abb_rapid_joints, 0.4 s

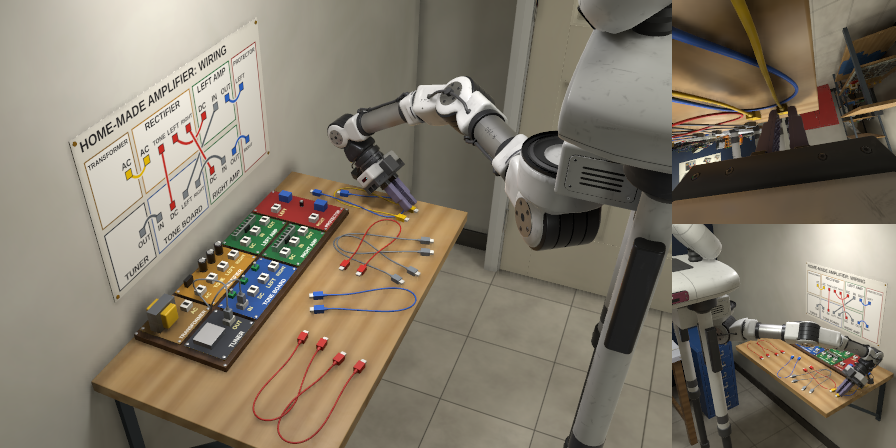R joints 54 95 -135 54 122 -111 -3, 602 -346 19, -78 14 -62, -17 -99 0, 13. Torso joints 681. Base. Camera 150 935 959, 36 -72 -59, -90 -43 -3
MoveAbsJ [54.2,94.8,-135.2,53.6,122.5,-110.6,-2.6], vmax, fine, tool0;
g_MoveTo 12.7;
Set_torso [681.2];
Set_base [0.0,0.0,0.0];

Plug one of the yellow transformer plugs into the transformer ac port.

MoveAbsJ [56.9,99.1,-132.9,60.0,122.1,-107.5,-1.1], vmax, fine, tool0;
g_MoveTo 0.0;
